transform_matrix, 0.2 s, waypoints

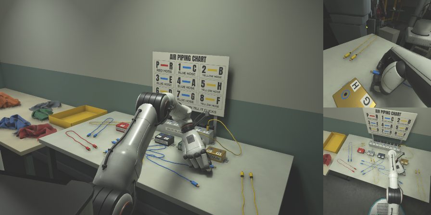R 643 -240 1, 5 -50 -86, -100 -10 0, 10, tips 24 44 155, 25 89 157, 9 62 105, -14 57 94, -31 55 85. Base. Camera -350 -231 596, 93 21 -30, 23 -97 1
matrix: 0.082 -0.995 0.051 0.643 -0.860 -0.097 -0.500 -0.240 0.503 -0.003 -0.864 0.001; gripper: 0.010; thumb: 0.024 0.044 0.155; index: 0.025 0.089 0.157; middle: 0.009 0.062 0.105; ring: -0.014 0.057 0.094; little: -0.031 0.055 0.085
base: 0.000 0.000 0.000

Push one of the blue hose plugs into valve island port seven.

matrix: 0.083 -0.995 0.054 0.643 -0.860 -0.098 -0.501 -0.240 0.504 -0.005 -0.864 -0.007; gripper: 0.009; thumb: 0.024 0.046 0.155; index: 0.025 0.087 0.156; little: -0.030 0.055 0.084
base: -0.001 -0.001 0.000
